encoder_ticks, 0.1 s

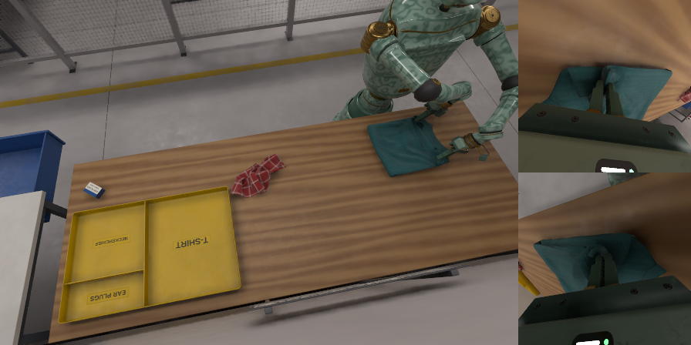R joints 95 -17 -115 90 132 -117 144, 315 30 35, 2 -50 -87, -4 87 -50, 3. L joints 73 26 -77 81 106 -73 71, 542 38 38, 2 -51 -86, 5 -86 51, 7. Torso joints 291. Base. Camera 969 -893 1137, -42 5 -91, 18 98 -3
3125,1853,738,3067,3554,718,3684,3,2877,2349,1167,2972,3255,1217,2854,7,291,0,0,2048

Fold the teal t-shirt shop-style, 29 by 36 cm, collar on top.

3123,1850,736,3066,3554,719,3686,0,2875,2350,1167,2972,3254,1219,2853,4,291,0,0,2048
